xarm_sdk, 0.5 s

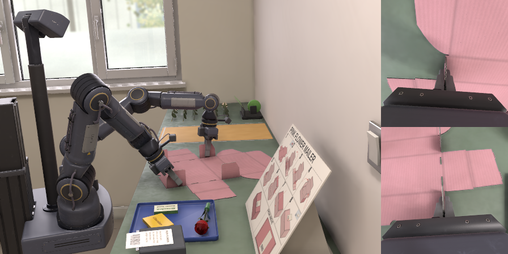R 415 -144 24, 57 1 -82, 2 -100 0, 2. L 611 131 23, -13 0 -99, 2 -100 0, 2. Base. Camera 92 -1599 602, 24 94 -25, 96 -27 -5
right.set_servo_cartesian([414.9, -143.7, 23.6, -179.9, -34.7, 1.1])
right.set_gripper_position(17)
left.set_servo_cartesian([611.0, 130.6, 22.9, 179.9, 7.6, 1.2])
left.set_gripper_position(19)
base.move(0.0, 0.0, 0.0)

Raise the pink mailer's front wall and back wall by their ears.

right.set_servo_cartesian([424.7, -144.6, 33.1, -180.2, -14.2, 0.9])
right.set_gripper_position(8)
left.set_servo_cartesian([603.5, 130.7, 32.1, 180.2, -9.3, 0.8])
left.set_gripper_position(0)
base.move(0.1, 0.0, 0.0)
